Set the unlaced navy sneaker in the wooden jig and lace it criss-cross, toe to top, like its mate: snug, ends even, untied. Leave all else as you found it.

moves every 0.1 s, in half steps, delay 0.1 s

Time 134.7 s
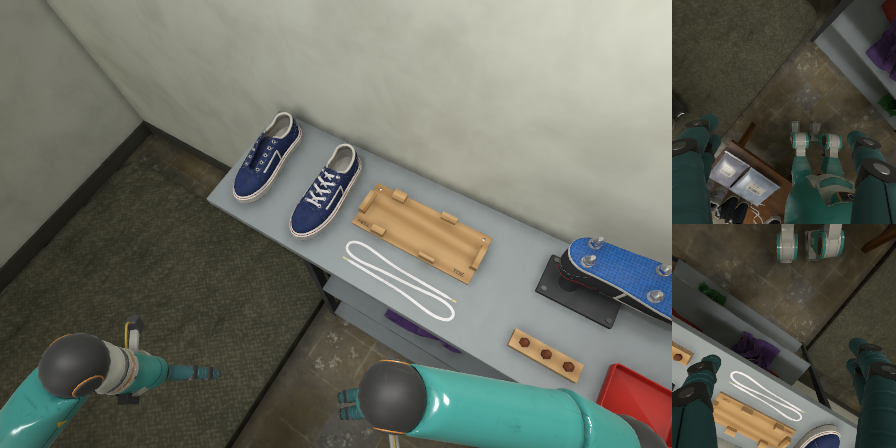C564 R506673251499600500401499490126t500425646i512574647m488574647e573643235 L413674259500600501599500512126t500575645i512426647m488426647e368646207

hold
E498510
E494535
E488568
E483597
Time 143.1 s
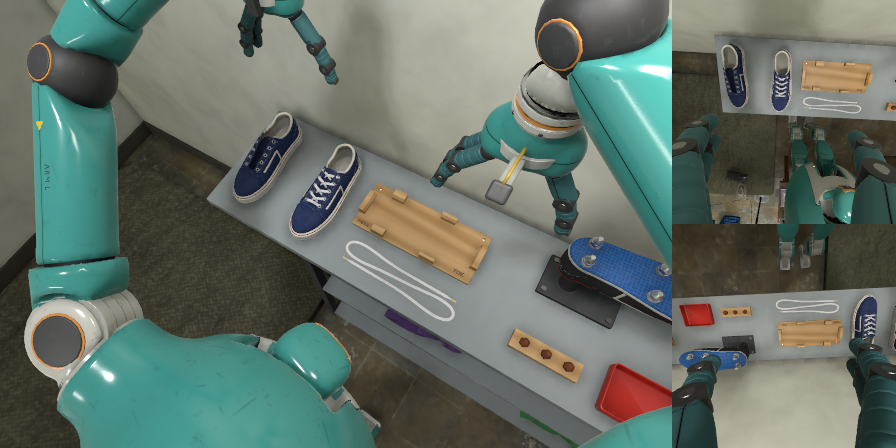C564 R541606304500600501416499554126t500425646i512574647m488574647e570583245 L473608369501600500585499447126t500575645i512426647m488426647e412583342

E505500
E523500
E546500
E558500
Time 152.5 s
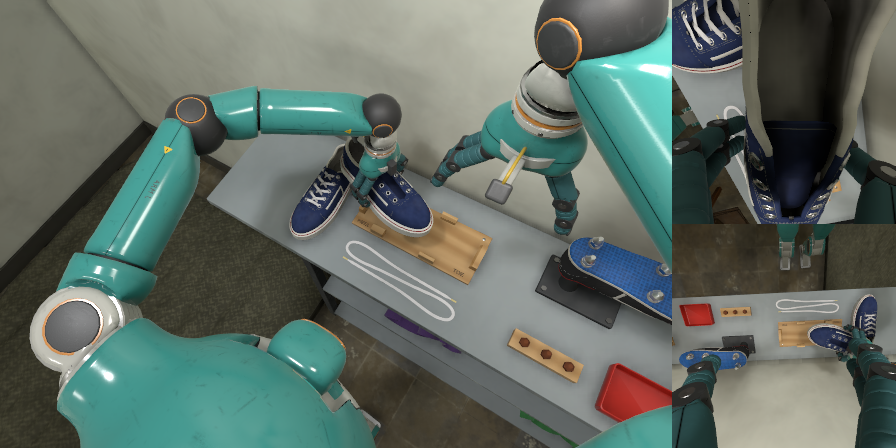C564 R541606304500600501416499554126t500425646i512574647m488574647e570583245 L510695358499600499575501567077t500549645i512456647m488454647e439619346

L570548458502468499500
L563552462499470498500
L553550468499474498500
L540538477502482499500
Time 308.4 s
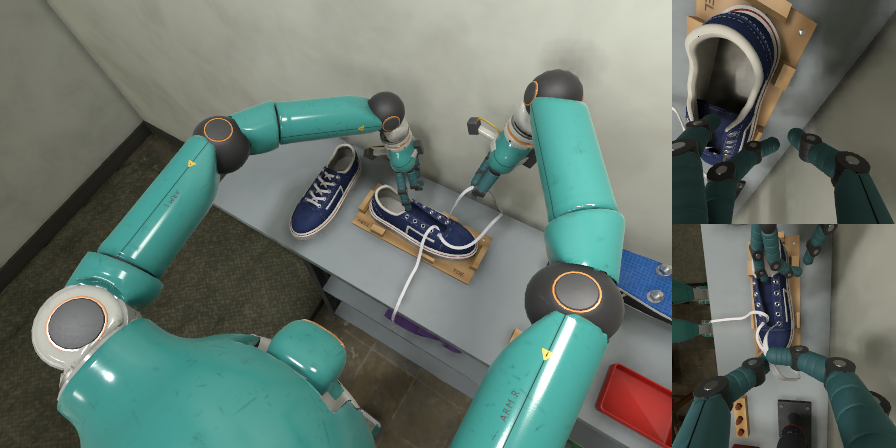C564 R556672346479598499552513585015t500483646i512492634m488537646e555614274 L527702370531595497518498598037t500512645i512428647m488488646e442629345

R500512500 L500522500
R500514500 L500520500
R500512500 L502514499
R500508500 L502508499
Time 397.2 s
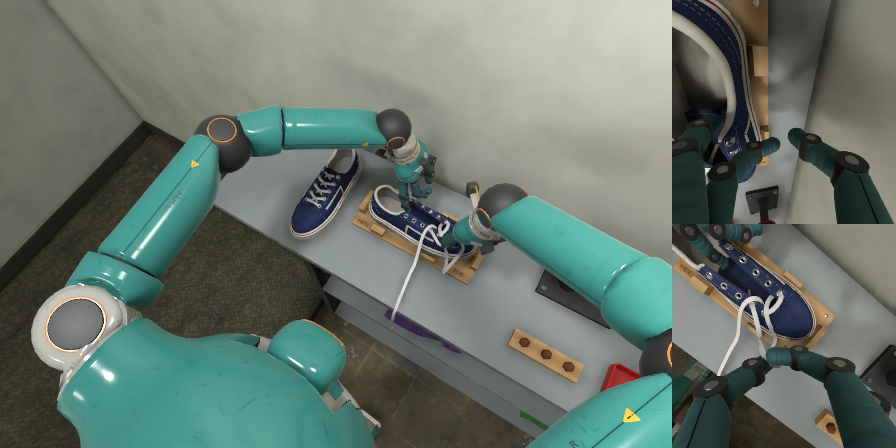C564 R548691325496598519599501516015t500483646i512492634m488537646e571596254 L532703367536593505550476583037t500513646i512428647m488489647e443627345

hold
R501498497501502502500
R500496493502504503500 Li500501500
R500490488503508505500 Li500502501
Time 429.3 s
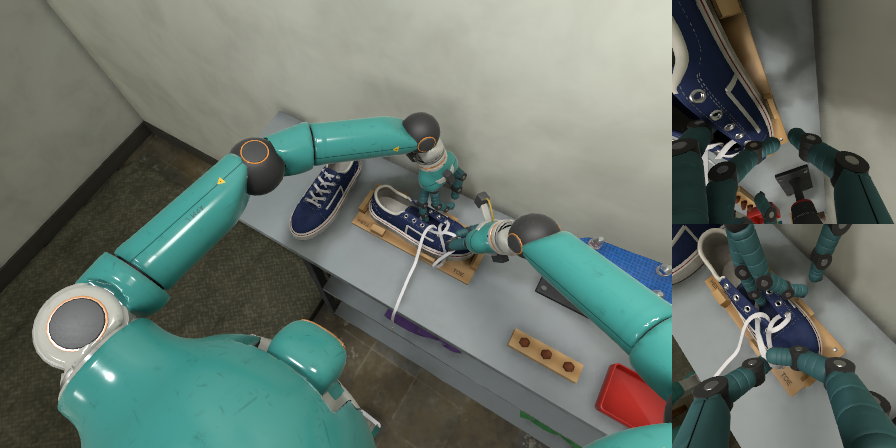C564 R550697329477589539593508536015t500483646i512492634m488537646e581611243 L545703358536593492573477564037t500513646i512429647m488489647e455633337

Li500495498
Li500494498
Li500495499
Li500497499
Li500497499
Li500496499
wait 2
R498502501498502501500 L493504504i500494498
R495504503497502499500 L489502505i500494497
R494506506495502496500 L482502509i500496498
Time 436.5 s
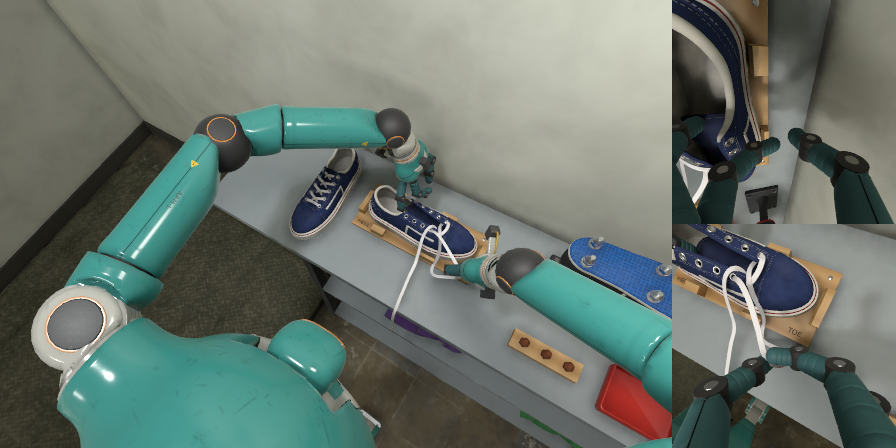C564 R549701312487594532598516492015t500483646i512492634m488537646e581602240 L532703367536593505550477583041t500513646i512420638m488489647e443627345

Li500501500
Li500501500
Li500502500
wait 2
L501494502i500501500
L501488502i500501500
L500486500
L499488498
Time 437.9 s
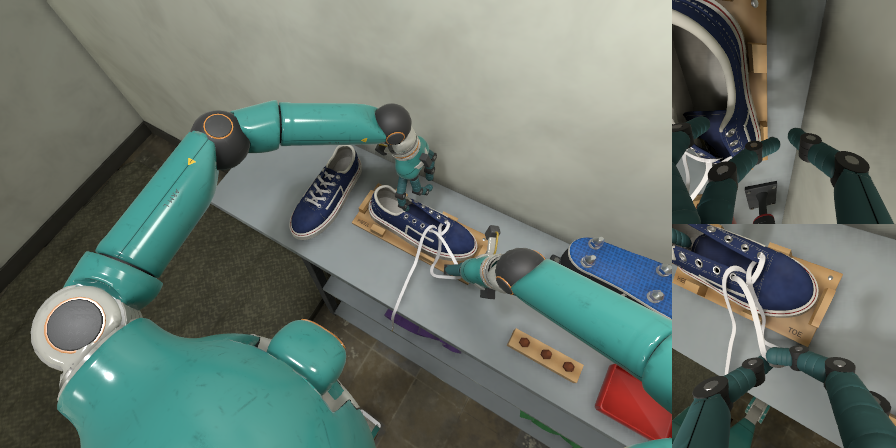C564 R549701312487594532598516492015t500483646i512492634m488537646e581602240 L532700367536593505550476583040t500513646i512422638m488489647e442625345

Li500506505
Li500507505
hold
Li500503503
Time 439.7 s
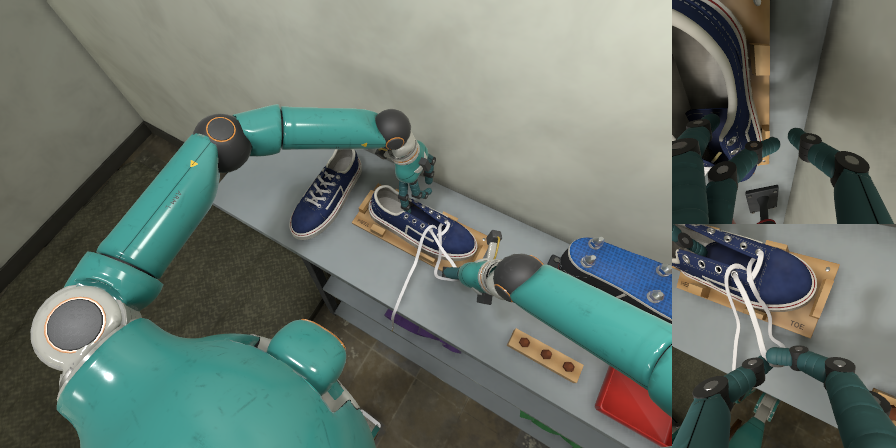C564 R547700309487594532597519484015t500483646i512492634m488537646e581600238 L532703367536593505550477583037t500513646i512427647m488489647e443627345

R503512505502498499500 Li500502500
R504506510501494497500
R503500512501494497500 Li500501499
R502496511500496500500 Li500500499
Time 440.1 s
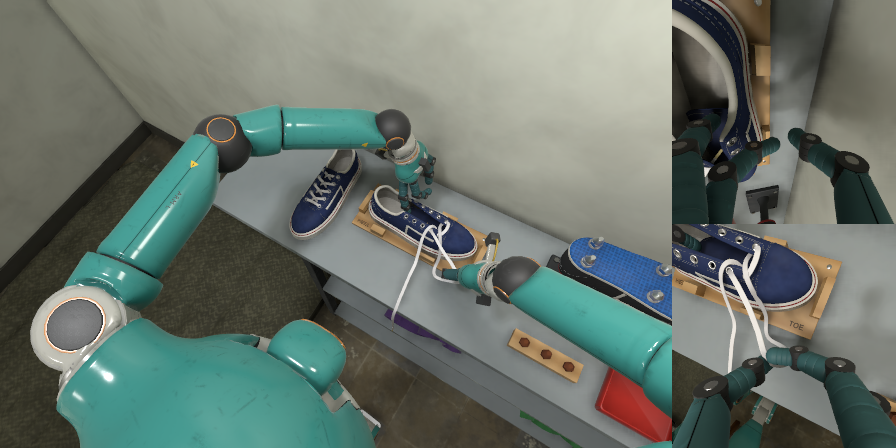C564 R548702310487594532598518487015t500483646i512492634m488537646e581601240 L532703367536593504550477584037t500513646i512429647m488489647e443627345

R500498504500498500500 Li500499499
Li500498499
Li500497500
Li500498501
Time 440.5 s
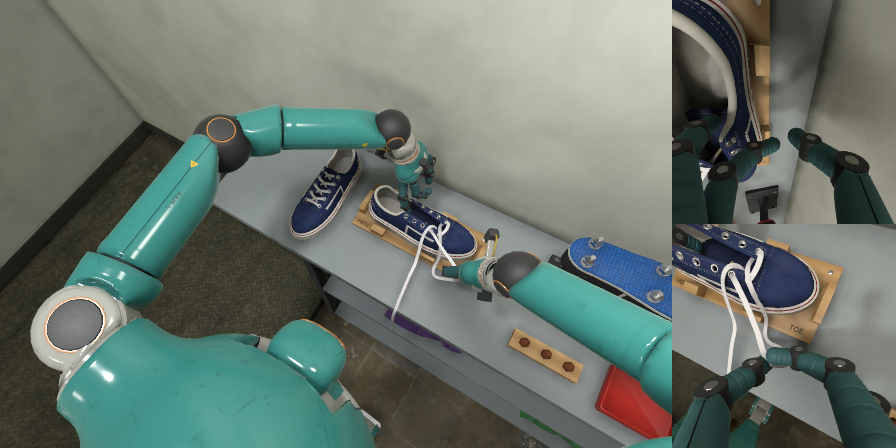C564 R548702311487594532598518488015t500483646i512492634m488537646e580601240 L532703367536593505550477583037t500513646i512428646m488489647e443627345

Li500501502
hold
Li500504502
Li500505501
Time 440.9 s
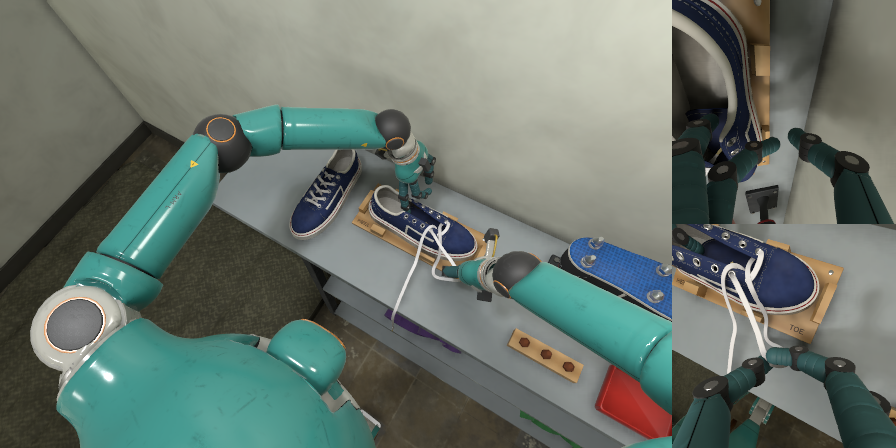C564 R548702311487594532598518488015t500483646i512492634m488537646e580601240 L532703367536593505550477584036t500513646i512429648m488489647e442627345

Li500504500
Li500500499
Li500499498
R500498500 Li500497498
R499492503 Li500496498
R498486508 Li500495498
R498478511500498500500 Li500496500
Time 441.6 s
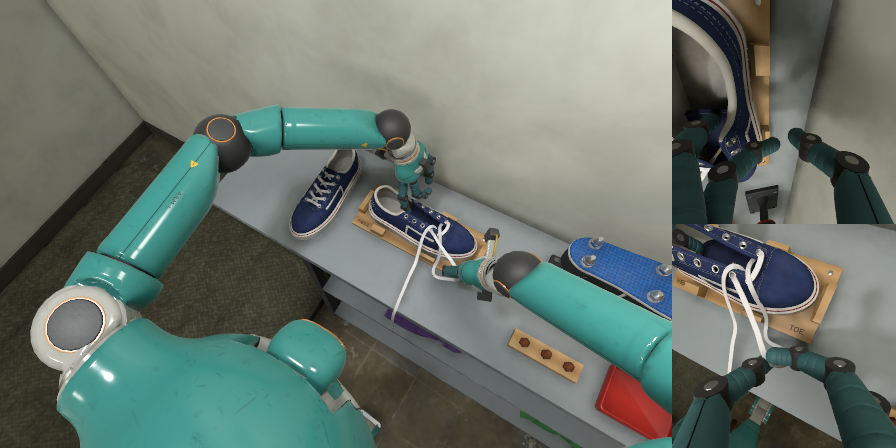C564 R548701312487594532598518488015t500483646i512492634m488537646e580601240 L532703367536593505550477583038t500513646i512427645m488489647e443627345

R497472514 Li500501502
R498468515499498498500 Li500506504
R496468517498498497500 Li500509505
R494470520493496497500 Li500511504
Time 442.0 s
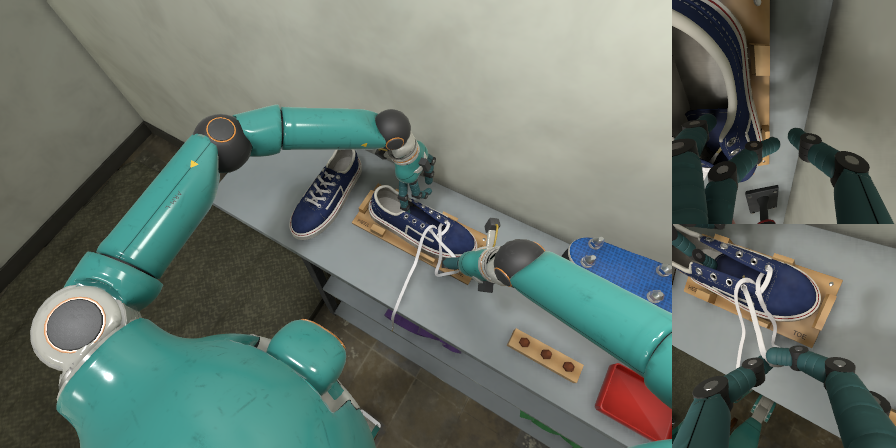C564 R547695315487594531598517490015t500483646i512492634m488537646e579598240 L532703367536593505550477583038t500513646i512427647m488489647e442627345

R493472523491496496500 Li500510503
R493472526488498493500e477482534 Li500502499
R493474526486498492500e474482538 Li500495496
R491476527486496492500e474490541 Li500493496
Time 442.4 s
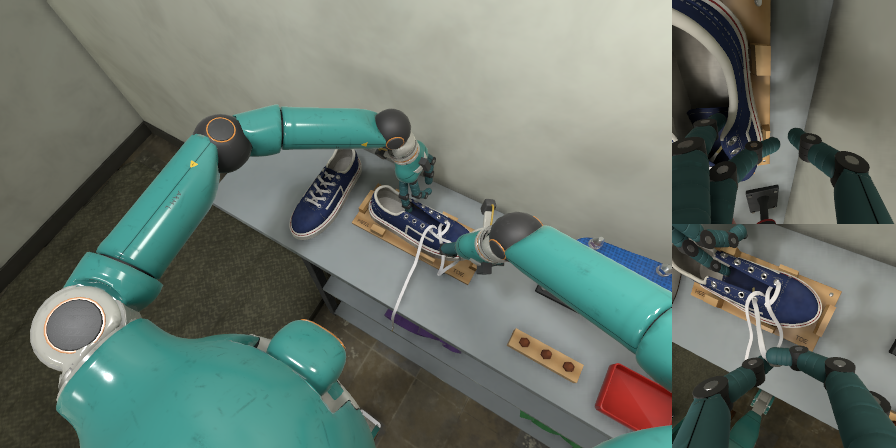C564 R546689319490597524599512490015t500483646i512492634m488537646e575595247 L532703367536593504550477584035t500513646i512432649m488489647e443627345

R491478527485494491500e470494543 Li500491495
R491478530487492491500e469496541 Li500489495
R492486529491488494500 Li500491496
R497498525501482494500 Li500498500
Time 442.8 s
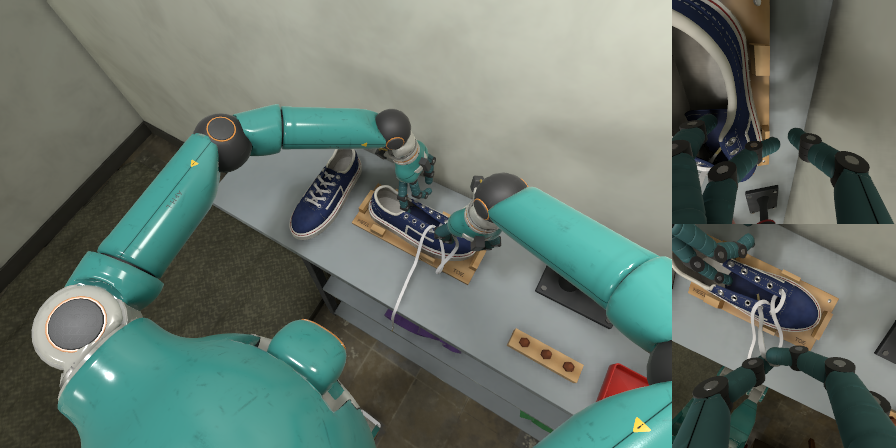C564 R544684325495599514600506495015t500483646i512492634m488537646e569595255 L532703367536593505550477583040t500513646i512422643m488489647e442627345

R502508522508478495500 Li500505503
R506510513510478496500 Li500510506
R504510507508482497500 Li500510505
Li500511505
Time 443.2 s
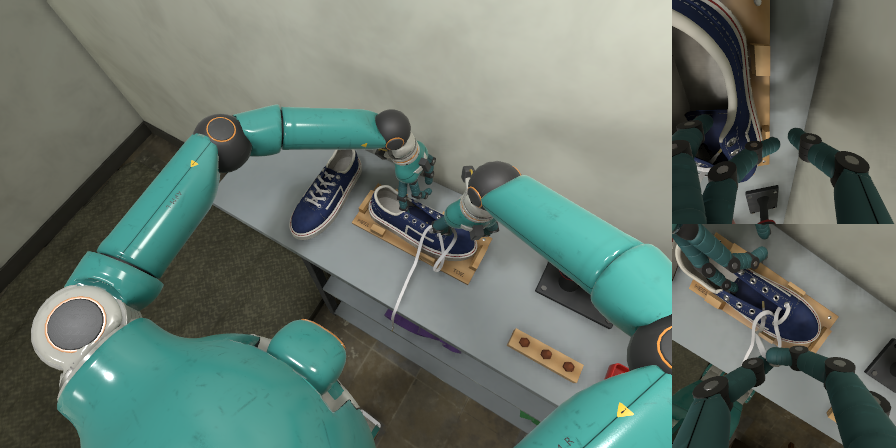C564 R545685329496598517599502510015t500483646i512492634m488537646e570597256 L532703367536593505550477583039t500513646i512425646m488489647e442627345

R501502502 Li500512505
Li500511504
Li500507501
Li500498498
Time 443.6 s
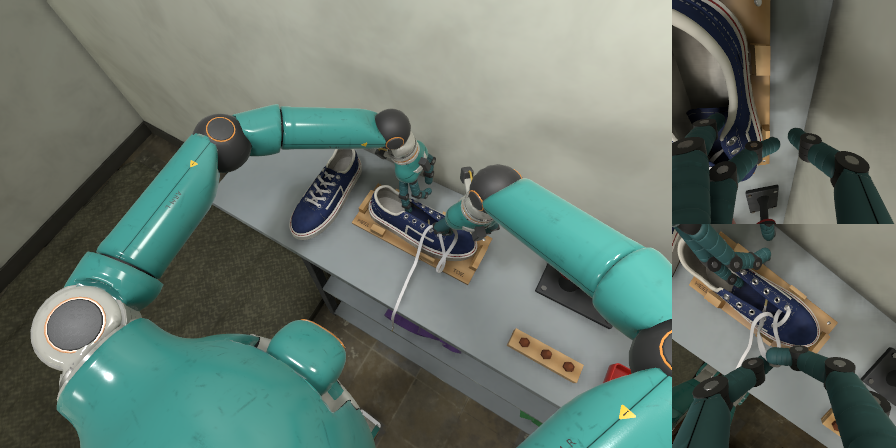C564 R545686329496598518599502512015t500483646i512492634m488537646e570597255 L532703367536593504550477584035t500513646i512433650m488489647e442626345

Li500493496
Li500490495
Li500488494
Li500486494
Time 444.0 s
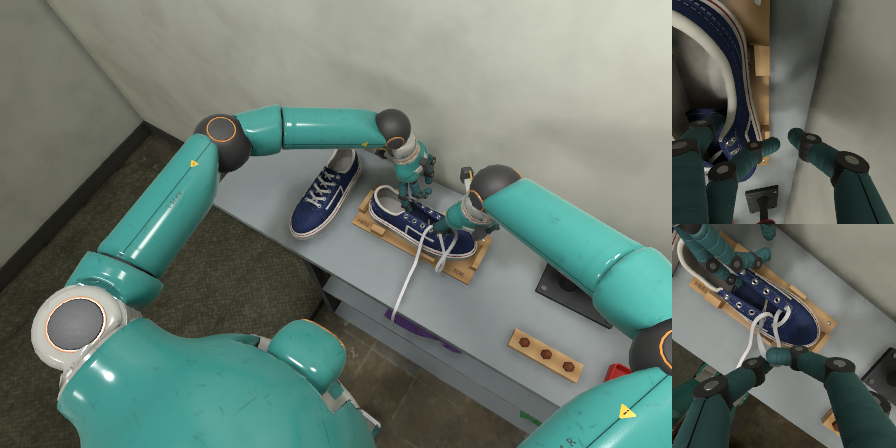C564 R545686329496598518599502512015t500483646i512492634m488537646e570597256 L532703367536593505550477584037t500513646i512429646m488489647e443627345

hold
Li500498501
Li500506504
Li500512506
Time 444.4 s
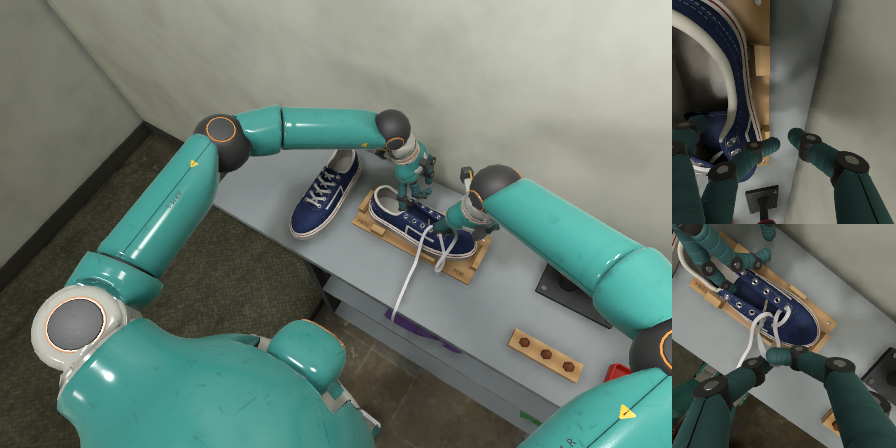C564 R545686329496598518599502512015t500483646i512492634m488537646e570597256 L532703367536593505550477583042t500513646i512418642m488489647e442627345

Li500519507
Li500519506
Li500517504
Li500510502
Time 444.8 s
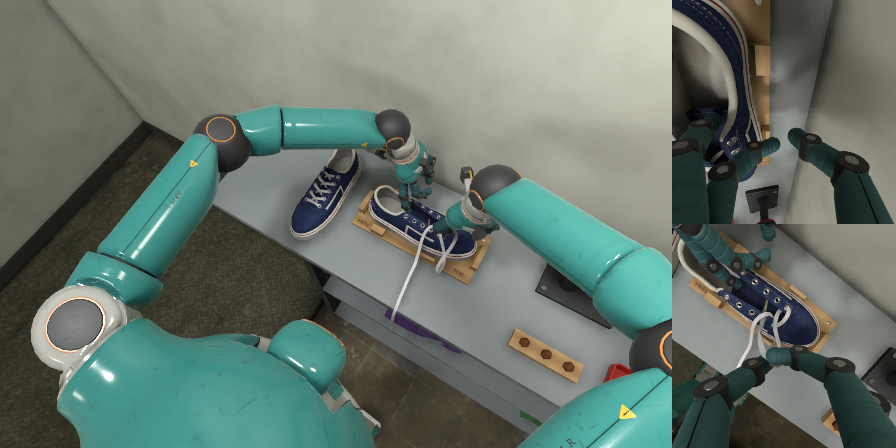C564 R545686329496598518599502512015t500483646i512492634m488537646e570597255 L532703367536593505550477584034t500513646i512435649m488489647e442627345

R503502501503496501500 L501498502i500498499
R506506498507494503500 L502492503i500483495
R511510495508490505500 L503480505i500481494
R515512493510486505500 L506472506i500481493
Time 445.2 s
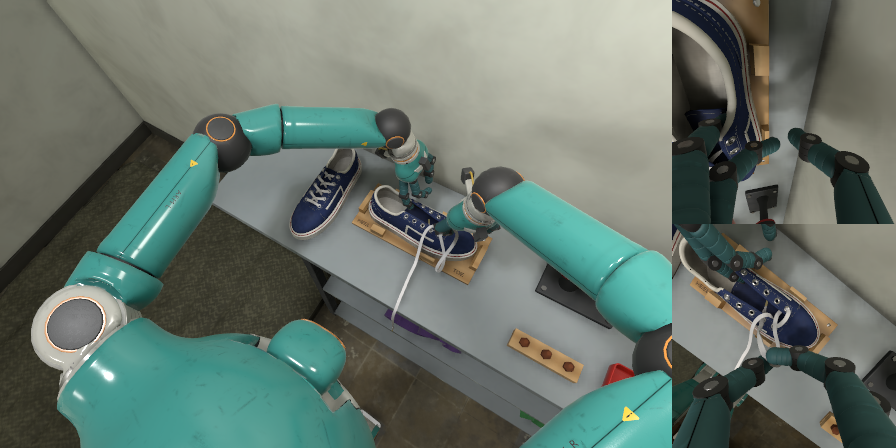C564 R545686329495598520599502515015t500483646i512492634m488537646e571598254 L532702367536593505550477583033t500513646i512437649m488489647e443626345

R517514494515484505500 L507466503500502500500i500492497
R516516495516484506500 L510466496500506500500i500501501
R517518496515482509500 L518472484502514499500i500506503
R516516499515480509500 L528482473503522498500i500506502
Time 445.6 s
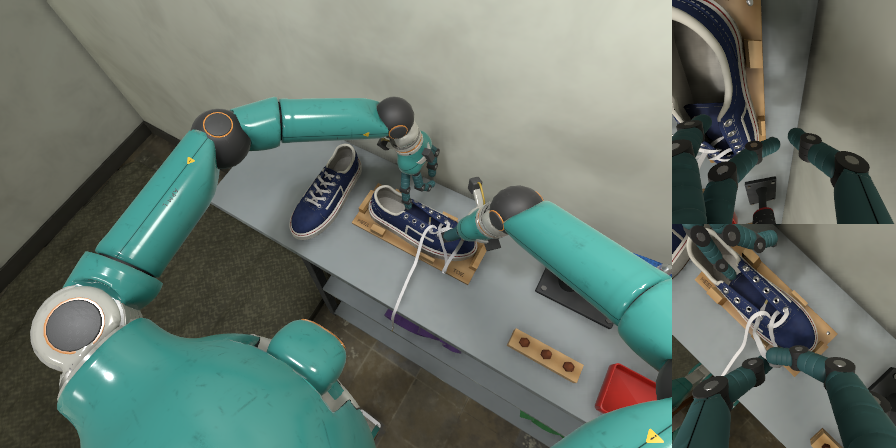C564 R549690328487595530596505528015t500483646i512492634m488537646e578603246 L534695367536593504552476582040t500513646i512422645m488489647e444623344

R513514501514484508500 L537488465503528498500i500504501
R509510504512488507500 L539490461503530498500
R506506501508492505500 L532494468503526498500
L522496479502518496500
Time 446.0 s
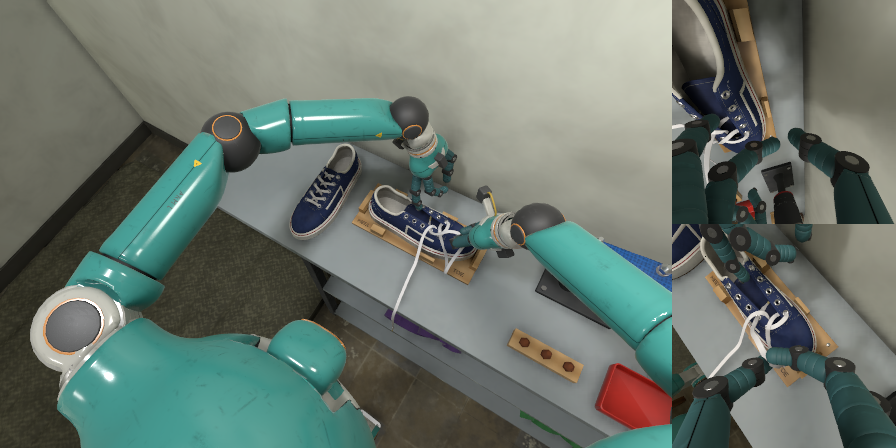C564 R551692329478591536592507539015t500483646i512492634m488537646e581609242 L542692360538593499568473569037t500513646i512427646m488489647e449624342

R500500500500500500500 L511498488501510497500
hold
hold
hold
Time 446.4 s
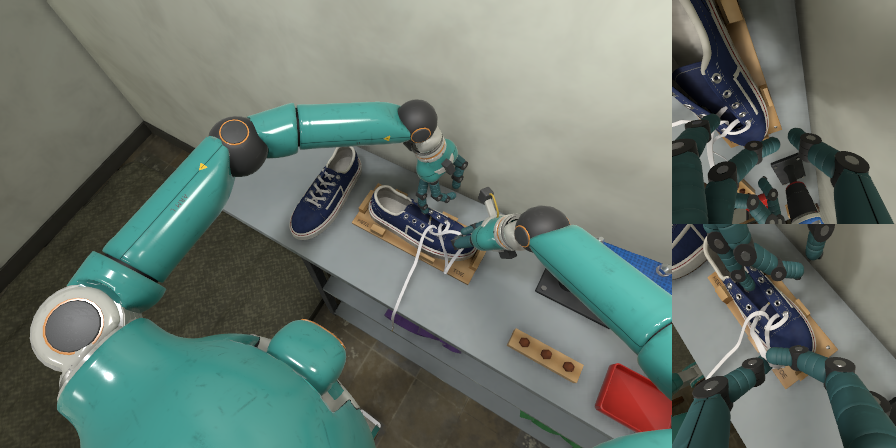C564 R552692329478590537592506539015t500483646i512492634m488537646e581609242 L544692358539592497571472564037t500513646i512428646m488489647e450624341

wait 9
R498498501 L503508498
R498496501500502500500 L507518496
R496494500498504501500e496488505 L512530492498502501500
R496494500498504501500 L516534492
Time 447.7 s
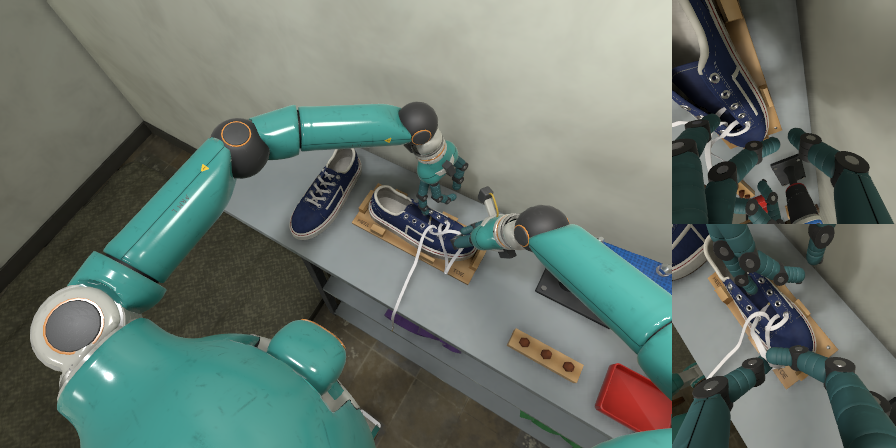C564 R551692329478590537592507538015t500483646i512492634m488537646e581607242 L545694357539592497571472564037t500513646i512428646m488489647e452627340

R496494500498504501500 L515532490
R497496499 L513524491
L513518491
L513516491
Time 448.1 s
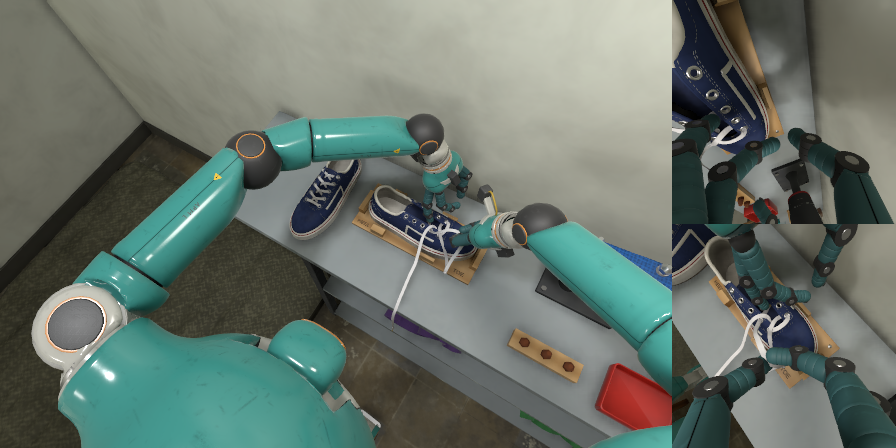C564 R550691329478591536593508536015t500483646i512492634m488537646e581606243 L548700355539592496572473564037t500513646i512428646m488489647e455630338

L511514495
L505514497
L500512500
L500510500
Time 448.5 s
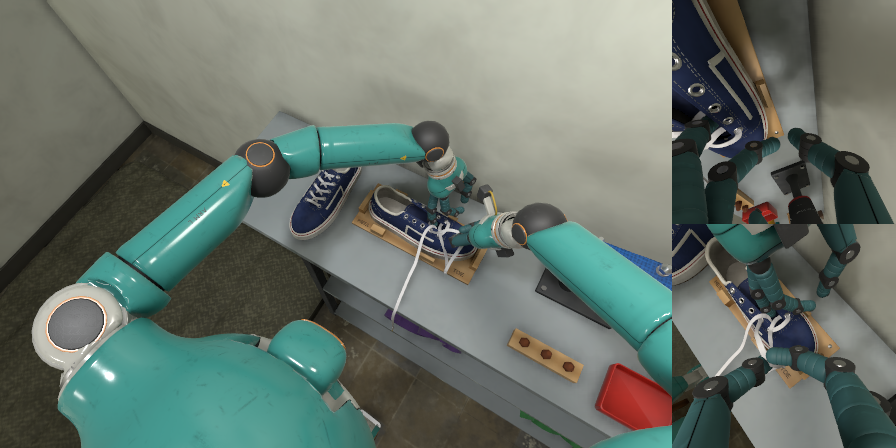C564 R550691329478591536593508536015t500483646i512492634m488537646e581606243 L550703354538592496572473564037t500513646i512428646m488489647e458632335

Li500500501
hold
L500502500500500500500
Li500501500
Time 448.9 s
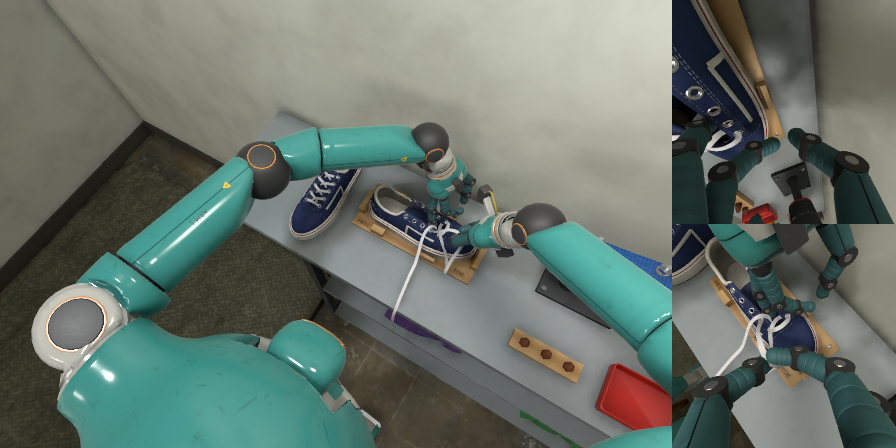C564 R550691329478591536593508536015t500483646i512492634m488537646e581606243 L550704354538592496572473564037t500513646i512428647m488489647e458633335

hold
R500500500500502500500 L498502501i500500499
L495502503i500500499
R500504500500502500500 L491500508i500499498
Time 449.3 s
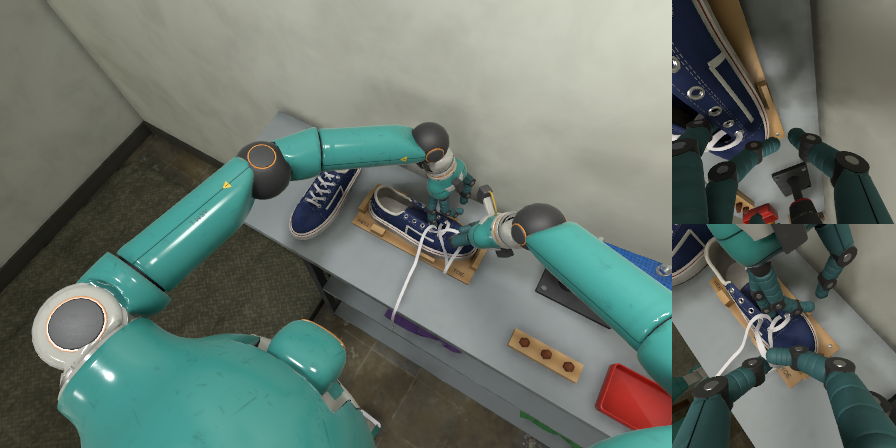C564 R550691329479591536593508535015t500483646i512492634m488537646e581606243 L549704354538592495572474564037t500513646i512428647m488489647e458633335

R499508498500502500500 L488500510i500498499
R499510498500502500500 L488498510
R499508498500502500500 L488496510i500497500
R497508499500502500500 L487496509i500501502
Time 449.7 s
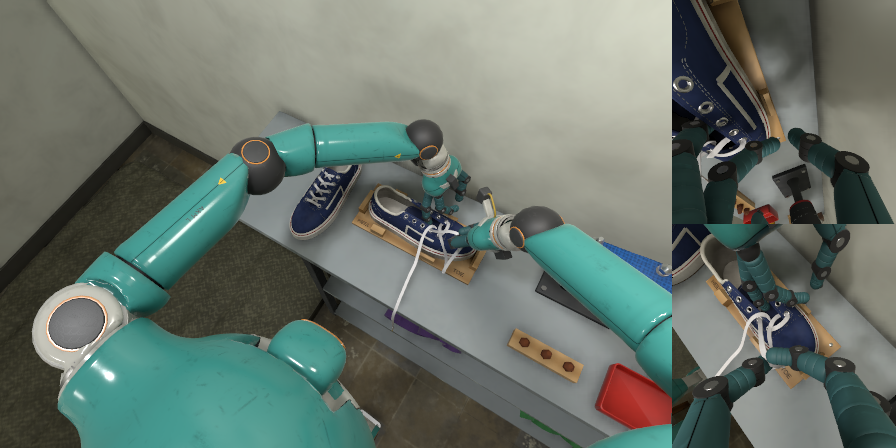C564 R550693328479591537594508534015t500483646i512492634m488537646e580607243 L547703356538592496572473564038t500513646i512426646m488489647e455632338

R497510499498502501500 L487498509i500501502
R498508501498502501500 L488500510i500502502
R500506500 L491502508i500502501
R500504500 Li500501500
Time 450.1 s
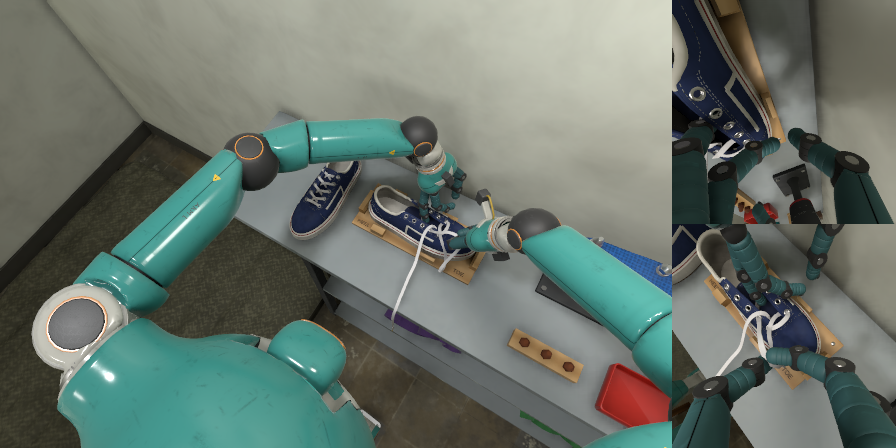C564 R550694328479591536594508533015t500483646i512492634m488537646e580607244 L545703357539592495572473565037t500513646i512428648m488489647e453632339

Li500498498
Li500494496
Li500493495
Li500492495
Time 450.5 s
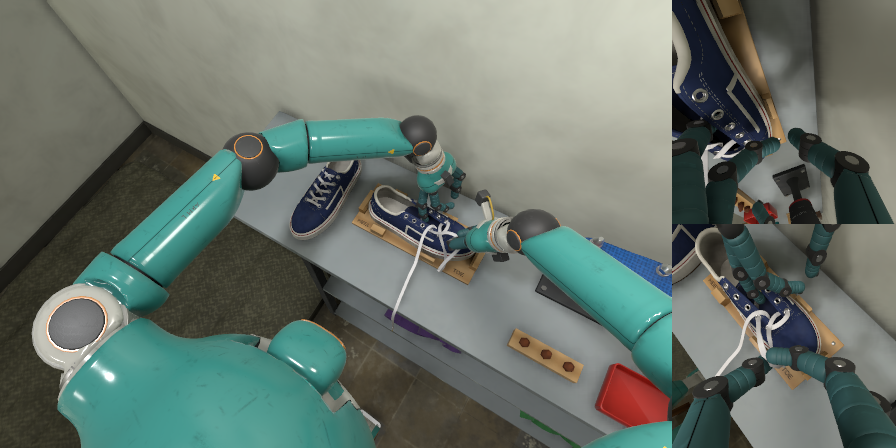C564 R550695328479591536594508533015t500483646i512492634m488537646e580608244 L545703358539592495571474565037t500513646i512428646m488489647e453632339

hold
Li500493498
Li500501502
Li500507505
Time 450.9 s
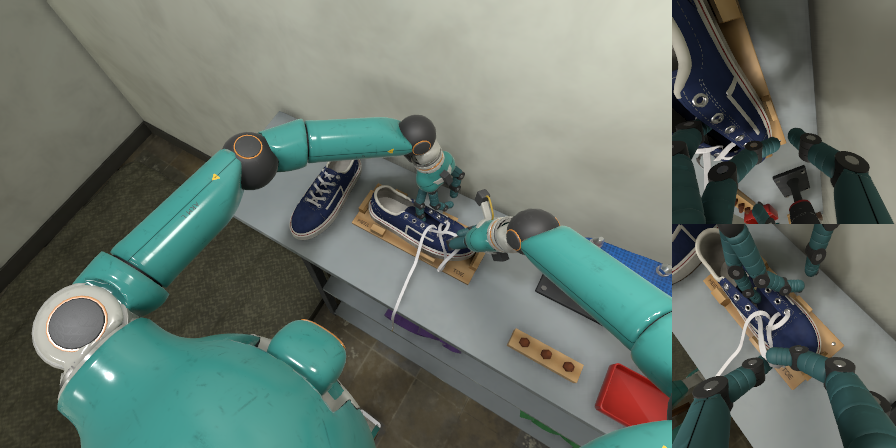C564 R550695328479591536594508533015t500483646i512492634m488537646e580608244 L544703358538592495572473565039t500513646i512424644m488489647e453632339

hold
Li500507504
Li500510505
L501504502i500512505
Li500513504
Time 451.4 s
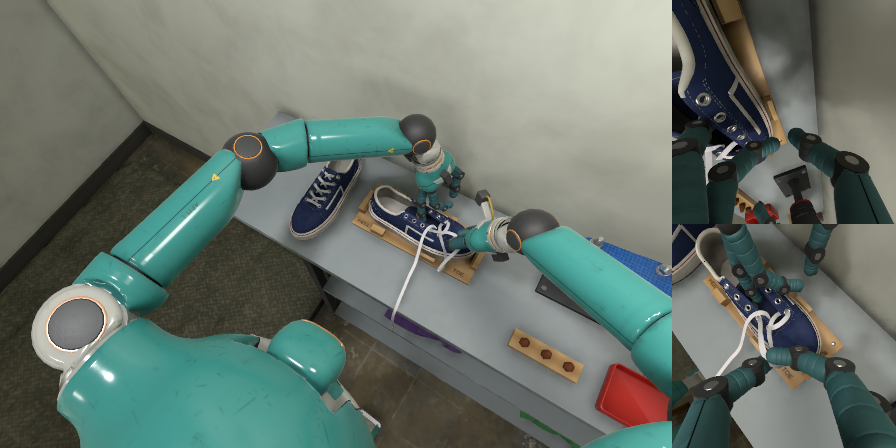C564 R550694328479591536594508533015t500483646i512492634m488537646e580608244 L544702358538593495572474564038t500513646i512426647m488489647e453631339

L501502502i500505501
L501496502i500497497
L504488502i500493496
L503476501i500493495
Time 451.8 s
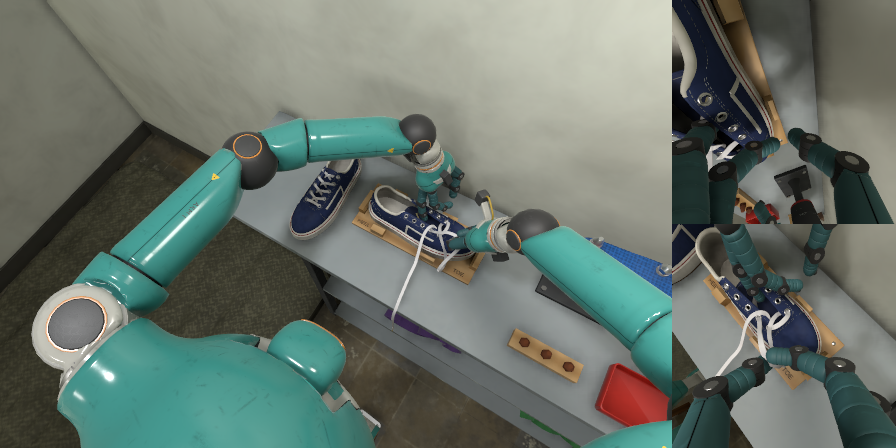C564 R550695328479591536594508533015t500483646i512492634m488537646e580608244 L544702358538592495572474564036t500513646i512430648m488489647e453631339

L503468498i500493495
R500500500 L504464495502500499500i500499500
L506468494i500502502
L505476497502500499500i500504503
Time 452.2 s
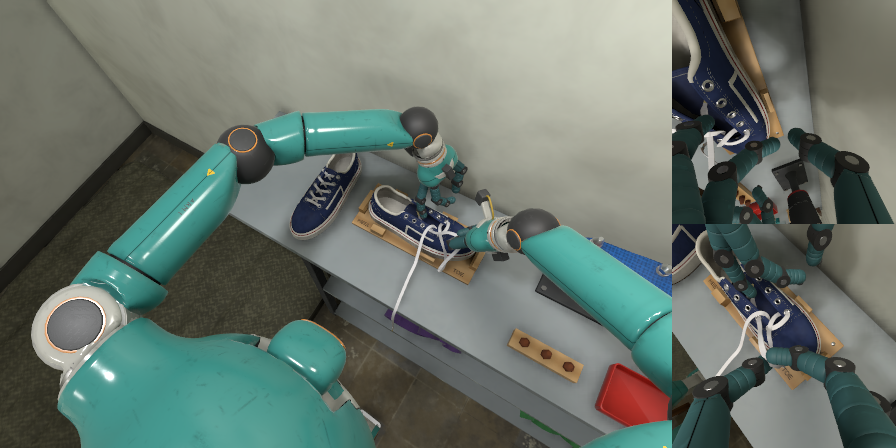C564 R550694328479591536594508533015t500483646i512492634m488537646e580607244 L545695357539592496572472564040t500513646i512423644m488489647e452626340

L503486498i500504502
hold
L500498500
hold
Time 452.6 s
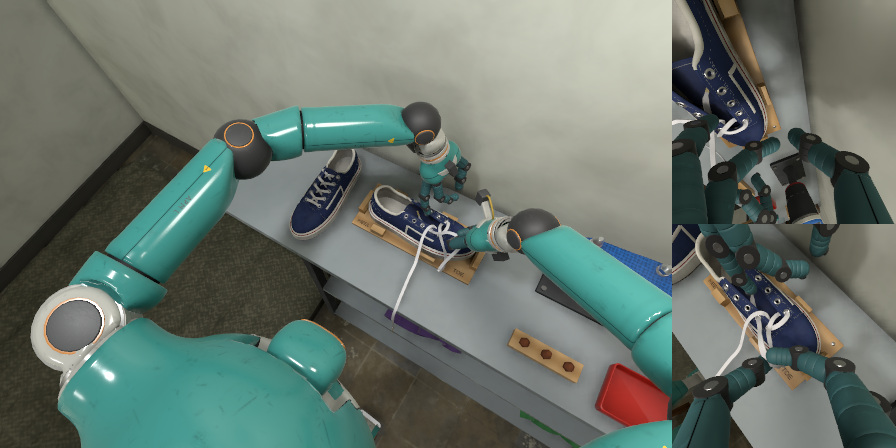C564 R550694328479591536594508533015t500483646i512492634m488537646e580608244 L545692357539592497572472564038t500513646i512427646m488489647e452625340

hold
L497506502498500501500
L490514506497500502500
L487522506495502503500
L487526506495502503500
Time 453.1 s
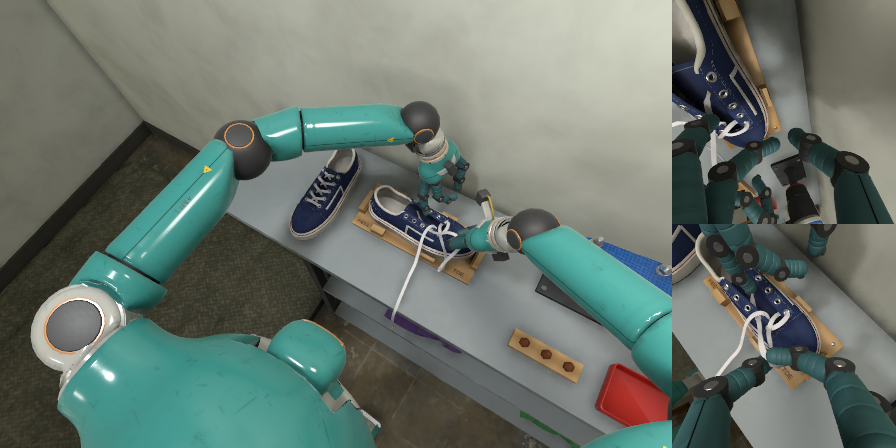C564 R550694328479591536594508533015t500483646i512492634m488537646e580608244 L544694358538592495572474564038t500513646i512427646m488489647e452627340

L492528503495502503500
L496524500
R498502501 L499520498
R497504502499500498500 L499518498
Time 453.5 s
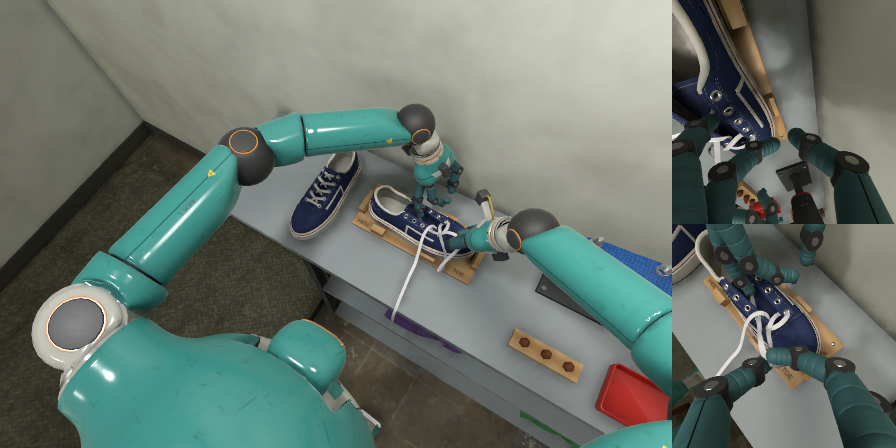C564 R550694328479591536594508533015t500483646i512492634m488537646e580608244 L543699358536593492573477564038t500513646i512427646m488489647e452630340

R496510505 L498514501
R495512508498500497500 L493510504
R494514506497500495500 L490506506
R493512507497500495500 L487500509
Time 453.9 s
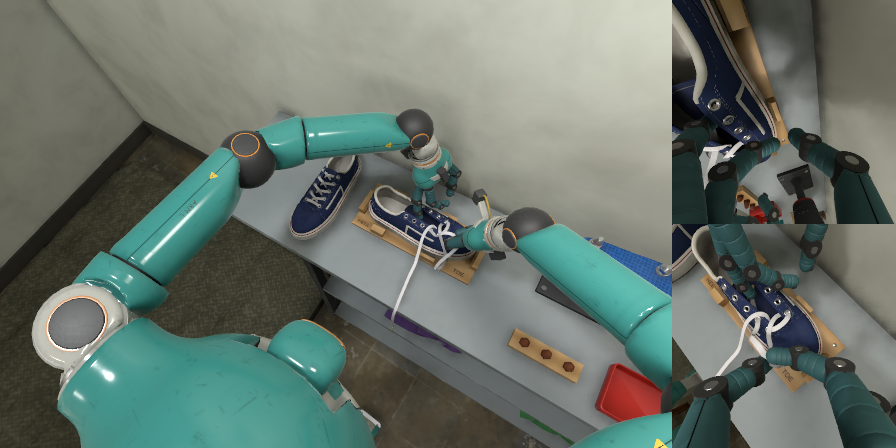C564 R549697329481592535594507533015t500483646i512492634m488537646e579608247 L542702359536593492573477564037t500513646i512427646m488489647e451631340

R493510507495500496500 L483498511
R491510508495500496500 L483500511
R492510510497500495500 L485500510
R494512509497500495500 L485500510
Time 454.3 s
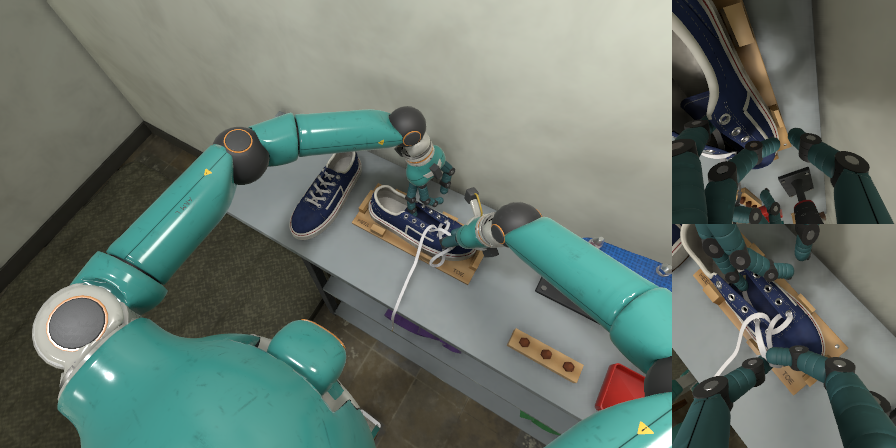C564 R547699331484593532594505532015t500483646i512492634m488537646e576609251 L538702361536593492573477564037t500513646i512427646m488489647e448631342

R494510506 L485500510
R493508504496500498500 L487498509
L488492508
R499500503 L493484504
